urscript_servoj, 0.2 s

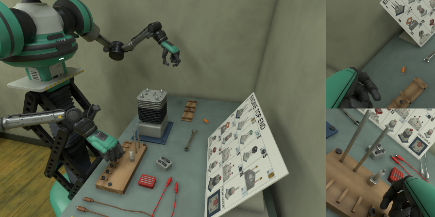R joints -4 44 -29 115 9 -57 46, 394 -212 50, 0 0 -100, 100 1 0, 9, tips 18 30 106, 18 64 108, 6 44 74, -10 40 66, -22 40 59. L joints 22 41 -5 109 44 -84 7, 502 305 273, 0 0 -100, -98 18 0, 10, tips 18 -29 106, 17 -64 108, 6 -43 74, -10 -40 66, -22 -39 59. Torso joints 388. Base. Camera 747 -676 582, -25 83 -49, 96 28 -1
servoj([-0.0669, 0.7763, -0.5089, 2.0086, 0.1633, -1.0036, 0.7966]) # right
rq_move(232) # right
set_thumb([0.018, 0.030, 0.106]) # right
set_index([0.018, 0.064, 0.108]) # right
set_middle([0.006, 0.044, 0.074]) # right
set_ring([-0.010, 0.040, 0.066]) # right
set_little([-0.022, 0.040, 0.059]) # right
servoj([0.3762, 0.7211, -0.0834, 1.9072, 0.7678, -1.4732, 0.1268]) # left
rq_move(229) # left
set_thumb([0.018, -0.029, 0.106]) # left
set_index([0.017, -0.064, 0.108]) # left
set_middle([0.006, -0.043, 0.074]) # left
set_ring([-0.010, -0.040, 0.066]) # left
set_little([-0.022, -0.039, 0.059]) # left
set_torso([0.388])
set_base([0.000, 0.000, 0.0000])

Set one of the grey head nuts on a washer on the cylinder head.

servoj([-0.0337, 0.7557, -0.5434, 1.9514, 0.1652, -0.9535, 0.7501]) # right
rq_move(231) # right
set_little([-0.021, 0.039, 0.058]) # right
servoj([0.3768, 0.7208, -0.0838, 1.9062, 0.7678, -1.4730, 0.1266]) # left
rq_move(228) # left
set_middle([0.006, -0.044, 0.074]) # left
set_little([-0.021, -0.039, 0.059]) # left
set_base([0.000, 0.000, -0.0001])
